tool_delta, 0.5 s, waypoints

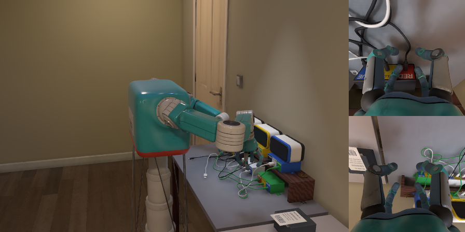R 323 600 1347, 15 99 6, 42 -12 90, 55, tips 0 -34 123, 34 0 123, 0 34 123, -34 0 123. L 309 786 1966, 11 99 4, -84 7 53, 41, tips 0 31 123, 31 0 123, 0 -23 121, -35 0 123. Base. Camera 816, 0 27 96, 100 1 0

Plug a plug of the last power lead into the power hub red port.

R498501501500500500500t500499500i500500500m500500500r500500500 L499495492501500499532t500500499i500500500m500468502r503500500 B500500500
